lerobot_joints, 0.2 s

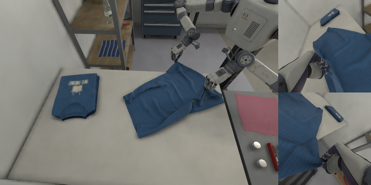R joints 67 52 -87 126 33 -84 88, 488 -185 841, -1 0 -100, 98 -19 -1, 1, tips 16 36 124, 22 53 126, 6 53 126, -12 47 122, -27 49 110. L joints 62 48 -56 119 51 -86 49, 538 169 955, -1 0 -100, -98 19 1, 0, tips 13 -41 125, 23 -52 126, 4 -51 126, -12 -47 121, -28 -49 110. Torso joints 651. Base. Camera 1121 407 1641, -24 -48 -84, -88 48 -2
{"right_j1.pos": 67.2, "right_j2.pos": 52.2, "right_j3.pos": -86.8, "right_j4.pos": 125.8, "right_j5.pos": 33.3, "right_j6.pos": -83.8, "right_j7.pos": 88.3, "right_grip.pos": 1, "right_thumb_x.pos": 15.5, "right_thumb_y.pos": 36.5, "right_thumb_z.pos": 124.5, "right_index_x.pos": 21.9, "right_index_y.pos": 52.8, "right_index_z.pos": 126.3, "right_middle_x.pos": 6.1, "right_middle_y.pos": 52.7, "right_middle_z.pos": 126.2, "right_ring_x.pos": -12.4, "right_ring_y.pos": 46.8, "right_ring_z.pos": 121.6, "right_little_x.pos": -27.3, "right_little_y.pos": 49.3, "right_little_z.pos": 109.5, "left_j1.pos": 62.3, "left_j2.pos": 47.9, "left_j3.pos": -56.4, "left_j4.pos": 119.1, "left_j5.pos": 50.6, "left_j6.pos": -85.8, "left_j7.pos": 49.3, "left_grip.pos": 0, "left_thumb_x.pos": 13.4, "left_thumb_y.pos": -40.8, "left_thumb_z.pos": 124.8, "left_index_x.pos": 22.6, "left_index_y.pos": -51.6, "left_index_z.pos": 126.1, "left_middle_x.pos": 4.2, "left_middle_y.pos": -51.5, "left_middle_z.pos": 125.9, "left_ring_x.pos": -12.4, "left_ring_y.pos": -47.1, "left_ring_z.pos": 121.4, "left_little_x.pos": -28.0, "left_little_y.pos": -48.8, "left_little_z.pos": 109.6, "t1.pos": 650.8, "forward.pos": 0.0, "left.pos": 0.0, "turn_left.pos": 0.0}

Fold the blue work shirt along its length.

{"right_j1.pos": 67.1, "right_j2.pos": 52.2, "right_j3.pos": -86.8, "right_j4.pos": 125.7, "right_j5.pos": 33.2, "right_j6.pos": -83.6, "right_j7.pos": 88.3, "right_grip.pos": 0, "right_thumb_x.pos": 20.9, "right_thumb_y.pos": 76.2, "right_thumb_z.pos": 101.8, "right_index_x.pos": 18.4, "right_index_y.pos": 28.1, "right_index_z.pos": 113.9, "right_middle_x.pos": 4.5, "right_middle_y.pos": 40.2, "right_middle_z.pos": 119.0, "right_ring_x.pos": -12.4, "right_ring_y.pos": 47.3, "right_ring_z.pos": 121.5, "right_little_x.pos": -27.2, "right_little_y.pos": 49.3, "right_little_z.pos": 109.5, "left_j1.pos": 61.1, "left_j2.pos": 46.1, "left_j3.pos": -58.3, "left_j4.pos": 118.8, "left_j5.pos": 47.7, "left_j6.pos": -85.0, "left_j7.pos": 50.9, "left_grip.pos": 0, "left_thumb_x.pos": 20.3, "left_thumb_y.pos": -81.8, "left_thumb_z.pos": 100.6, "left_index_x.pos": 17.8, "left_index_y.pos": -26.3, "left_index_z.pos": 112.9, "left_middle_x.pos": 4.7, "left_middle_y.pos": -38.5, "left_middle_z.pos": 119.0, "left_ring_x.pos": -12.4, "left_ring_y.pos": -47.0, "left_ring_z.pos": 121.4, "left_little_x.pos": -27.8, "left_little_y.pos": -49.5, "left_little_z.pos": 109.6, "t1.pos": 651.5, "forward.pos": 0.0, "left.pos": -0.2, "turn_left.pos": 0.0}
